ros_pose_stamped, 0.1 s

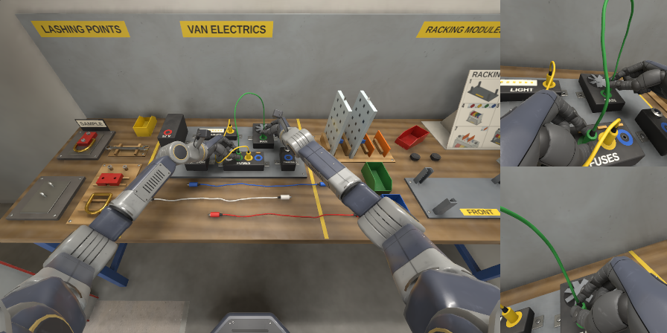R 765 -58 83, 43 67 -61, 87 -49 8, 0, tips 18 36 124, 17 56 125, 7 45 63, -10 42 56, -22 42 51. L 651 49 66, 2 -77 -64, -100 -1 -3, 3, tips 19 -33 125, 17 -57 126, 7 -45 63, -10 -43 56, -22 -41 51. Base. Head 0 49. Camera 108 0 613, 66 0 -75, 0 -100 0
right_pose: {position: {x: 0.7651, y: -0.0585, z: 0.0829}, orientation: {x: -0.766, y: -0.467, z: -0.398, w: 0.193}}
right_gripper: {position: 0.0000}
right_thumb: {thumb_x: 0.0178, thumb_y: 0.0364, thumb_z: 0.1236}
right_index: {index_x: 0.0172, index_y: 0.0561, index_z: 0.1254}
right_middle: {middle_x: 0.0067, middle_y: 0.0448, middle_z: 0.0633}
right_ring: {ring_x: -0.0098, ring_y: 0.0425, ring_z: 0.0565}
right_little: {little_x: -0.0220, little_y: 0.0416, little_z: 0.0510}
left_pose: {position: {x: 0.6507, y: 0.0489, z: 0.0664}, orientation: {x: 0.637, y: -0.642, z: 0.311, w: 0.292}}
left_gripper: {position: 0.0027}
left_thumb: {thumb_x: 0.0193, thumb_y: -0.0333, thumb_z: 0.1245}
left_index: {index_x: 0.0167, index_y: -0.0574, index_z: 0.1261}
left_middle: {middle_x: 0.0069, middle_y: -0.0447, middle_z: 0.0626}
left_ring: {ring_x: -0.0102, ring_y: -0.0433, ring_z: 0.0560}
left_little: {little_x: -0.0221, little_y: -0.0414, little_z: 0.0509}
base: {forward: 0.0000, left: 0.0000, turn_left: 0.000}
head: {pan: 0.000, tilt: 0.848}

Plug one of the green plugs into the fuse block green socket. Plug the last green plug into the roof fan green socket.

right_pose: {position: {x: 0.7646, y: -0.0590, z: 0.0710}, orientation: {x: -0.769, y: -0.465, z: -0.396, w: 0.188}}
right_gripper: {position: 0.0003}
right_thumb: {thumb_x: 0.0139, thumb_y: 0.0437, thumb_z: 0.1211}
right_index: {index_x: 0.0175, index_y: 0.0479, index_z: 0.1224}
right_middle: {middle_x: 0.0067, middle_y: 0.0443, middle_z: 0.0637}
right_ring: {ring_x: -0.0099, ring_y: 0.0422, ring_z: 0.0572}
right_little: {little_x: -0.0213, little_y: 0.0413, little_z: 0.0511}
left_pose: {position: {x: 0.6491, y: 0.0481, z: 0.0551}, orientation: {x: 0.640, y: -0.643, z: 0.302, w: 0.293}}
left_gripper: {position: 0.0000}
left_thumb: {thumb_x: 0.0184, thumb_y: -0.0614, thumb_z: 0.1128}
left_index: {index_x: 0.0219, index_y: -0.0289, index_z: 0.1119}
left_ring: {ring_x: -0.0103, ring_y: -0.0435, ring_z: 0.0559}
left_little: {little_x: -0.0218, little_y: -0.0413, little_z: 0.0508}
base: {forward: 0.0000, left: 0.0001, turn_left: 0.000}
head: {pan: 0.001, tilt: 0.848}
